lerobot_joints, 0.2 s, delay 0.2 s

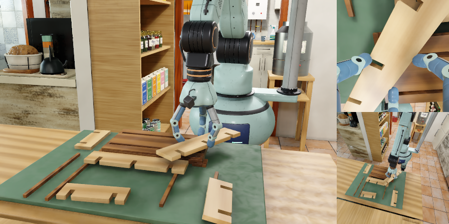R joints 8 24 114 1 37 116, 438 -62 69, 0 0 -100, -58 -82 0, 67, tips 0 -43 146, 35 21 146, -35 21 146. Torso joints 314. Base. Camera 1211 52 358, -93 -23 -27, -24 97 0
{"j1.pos": 8.0, "j2.pos": 24.1, "j3.pos": 114.0, "j4.pos": 1.4, "j5.pos": 37.2, "j6.pos": 116.1, "grip.pos": 47, "thumb_x.pos": 0.0, "thumb_y.pos": -43.2, "thumb_z.pos": 146.4, "index_x.pos": 34.9, "index_y.pos": 20.8, "index_z.pos": 146.4, "middle_x.pos": -34.6, "middle_y.pos": 20.9, "middle_z.pos": 146.2, "t1.pos": 314.4, "forward.pos": 0.0, "left.pos": 0.0, "turn_left.pos": 0.0}

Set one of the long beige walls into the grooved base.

{"j1.pos": 19.7, "j2.pos": 25.9, "j3.pos": 111.5, "j4.pos": 2.2, "j5.pos": 38.3, "j6.pos": 148.3, "grip.pos": 37, "thumb_x.pos": 0.0, "thumb_y.pos": -38.9, "thumb_z.pos": 145.8, "index_x.pos": 33.8, "index_y.pos": 18.2, "index_z.pos": 145.9, "middle_x.pos": -33.6, "middle_y.pos": 18.6, "middle_z.pos": 145.8, "t1.pos": 314.4, "forward.pos": -0.2, "left.pos": 0.1, "turn_left.pos": 0.0}
